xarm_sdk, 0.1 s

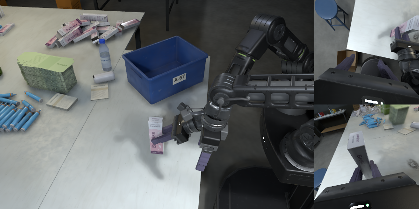R 602 142 912, 82 2 -57, 3 -100 0, 27. L 423 303 1049, 14 -1 -99, 0 -100 1, 83. Camera 441 822 1714, 16 -73 -67, -98 -19 -3
right.set_servo_cartesian([602.2, 141.9, 911.8, 179.7, -55.1, 2.0])
right.set_gripper_position(206)
left.set_servo_cartesian([422.6, 302.8, 1049.3, 179.5, -7.8, -0.2])
left.set_gripper_position(642)

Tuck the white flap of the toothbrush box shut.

right.set_servo_cartesian([603.0, 142.7, 961.9, 179.6, -55.1, 4.1])
right.set_gripper_position(163)
left.set_servo_cartesian([384.0, 337.5, 1053.4, 179.8, -4.2, -0.2])
left.set_gripper_position(850)
